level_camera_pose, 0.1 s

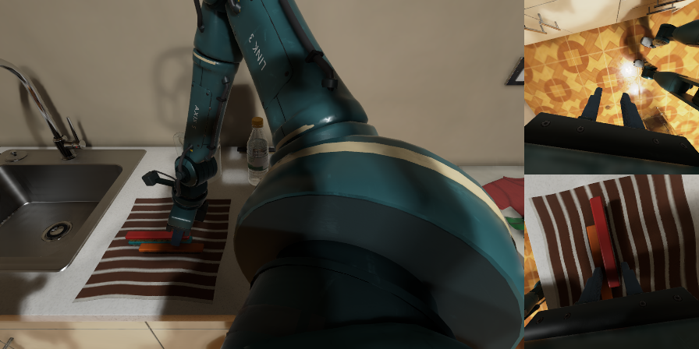R -197 470 378, -35 93 1, 0 -1 100, 34. L -381 370 -24, 0 100 -1, 91 0 -42, 34. Base. Head -65 38. Camera 1422, 0 61 79, 100 0 0
R451618344465593501500499600034 L405592244500600499591500458034 B500500500 E500500

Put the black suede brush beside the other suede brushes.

E501500
